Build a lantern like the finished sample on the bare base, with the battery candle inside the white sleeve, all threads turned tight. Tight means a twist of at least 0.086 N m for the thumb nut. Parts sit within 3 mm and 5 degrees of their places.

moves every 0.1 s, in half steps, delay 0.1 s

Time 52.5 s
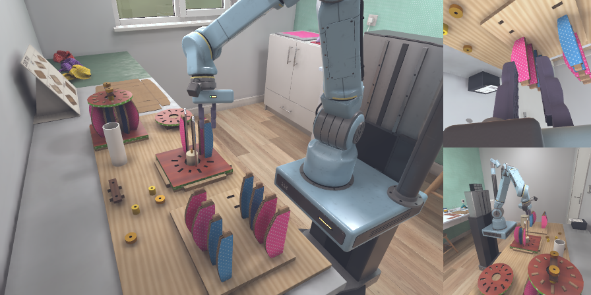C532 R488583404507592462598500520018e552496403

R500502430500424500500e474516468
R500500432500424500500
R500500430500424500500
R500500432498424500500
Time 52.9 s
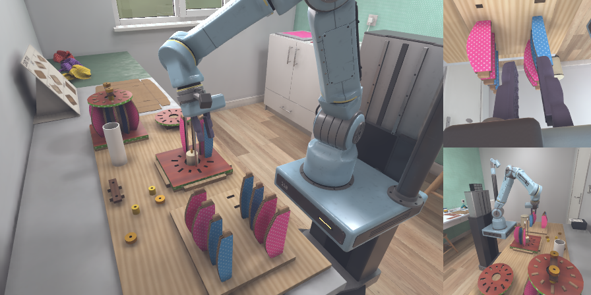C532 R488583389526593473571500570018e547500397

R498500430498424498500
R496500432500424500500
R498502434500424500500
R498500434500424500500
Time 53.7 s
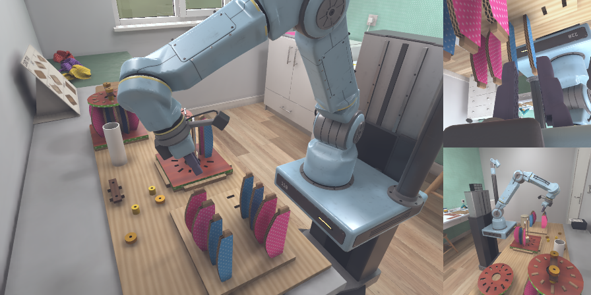C532 R486587360536592514466499594018e538510381

R497526480500476500500
R498514494
R500506498
hold
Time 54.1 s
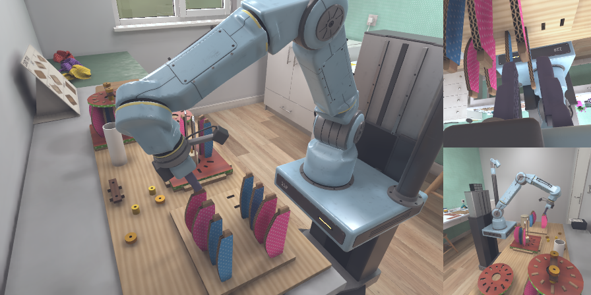C532 R486591357534592518456499590018e537513378

hold
R500510500
R500522500
R500542500
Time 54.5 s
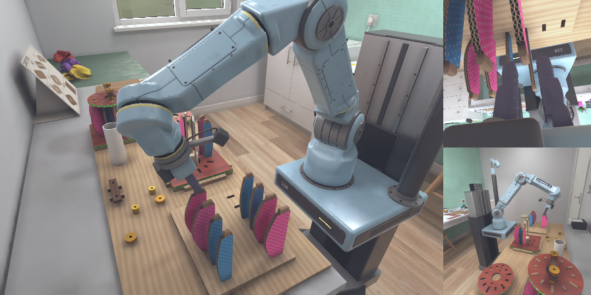C532 R486593357534592518456499590018e536513378

R500556502
R500546502
R500530500500500500496
R498514502
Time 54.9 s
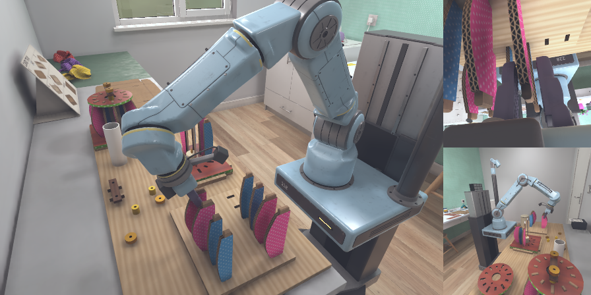C532 R486603357535592518456499590017e534516375

R498504504500500500491
R498500504
hold
R500500500500500500497
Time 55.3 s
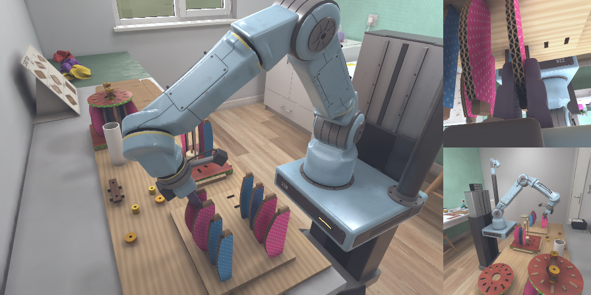C532 R485603358535592518456499590008e533517375

hold
hold
R500498500
R500488500
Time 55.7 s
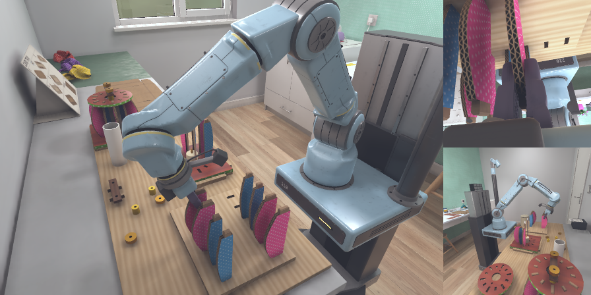C532 R485603358535592518456499590007e534516375

R500476500
R500458502
R500448506500506500500
R503460516500524500500
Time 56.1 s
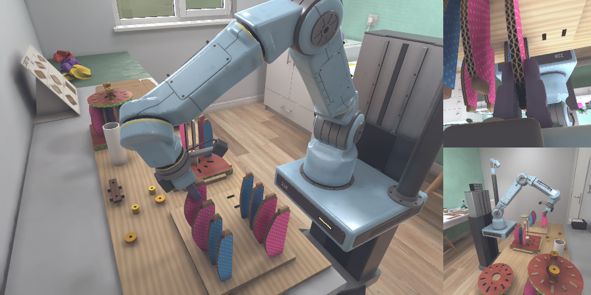C532 R485595358535592517458499591007e536513378

R504482526500542500500
R506494538500560500500
R507498545500570500500
R507500549500574500500e517480523
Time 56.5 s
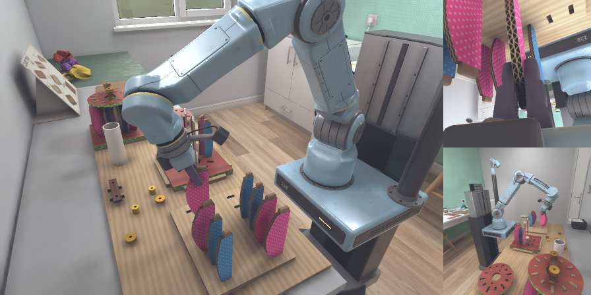C532 R487593366538592501498500600007e538509384

R507500549500576500500
R505500548500574500500
R503500548500574500500
R503500548500574500500
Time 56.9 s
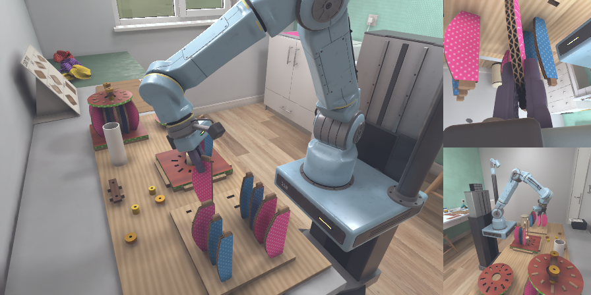C532 R488593377533592480553500585007e542505389

R505498550500574500500
R503498550500574500500
R503500550500574500500
R501500550500574500500e529484514
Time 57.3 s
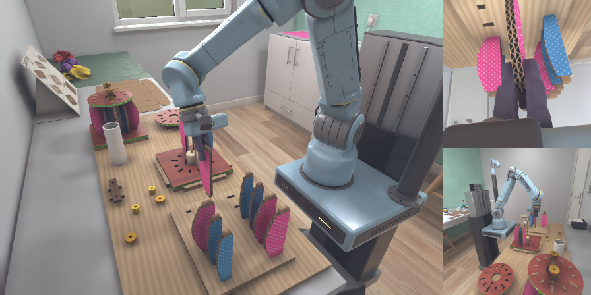C532 R489593388516592465591500542007e547500395

R501500552502574500500e529486510
R501500552502574500500e529486512
R503500554500574500500e529486512
R503500554500574500500
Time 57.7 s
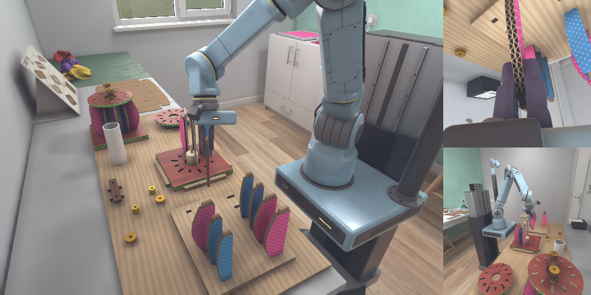C532 R489593400494592462599500486007e554497397

R501500554500574500500
R500500556500574500500
R502500556502572500500
R504500558502574500500e521500477
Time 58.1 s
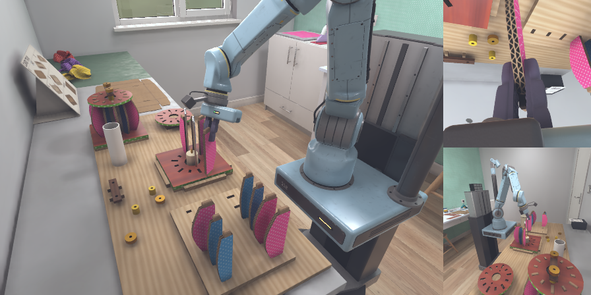C532 R489593412475592471576500435007e559495398

R504500558500576502500
R502500556500576500500
R504500556500574500500
R505504554502570500500
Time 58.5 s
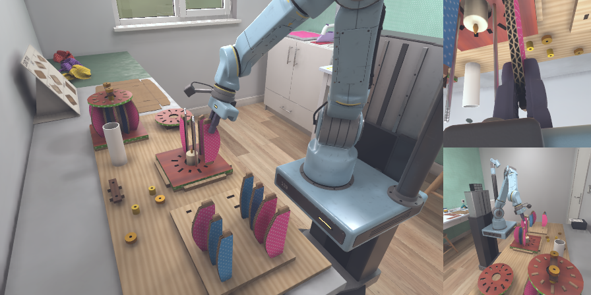C532 R490593425462592489529500404007e560498388

R505508550502562500500
R502516534500542500500
R501520518500522500500
R501514508502510500500
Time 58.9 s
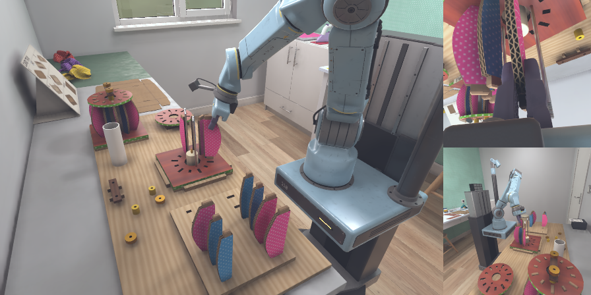C532 R491596433461592502495500400007e554505378

hold
R502502500500500500500
hold
hold
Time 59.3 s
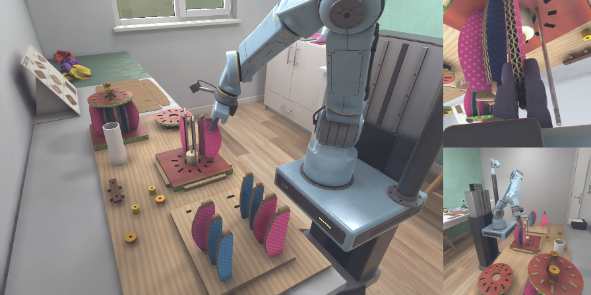C532 R491596433461592503493501400007e554505377

R500502500
R500508500
R500512500
R500512500
R500512500
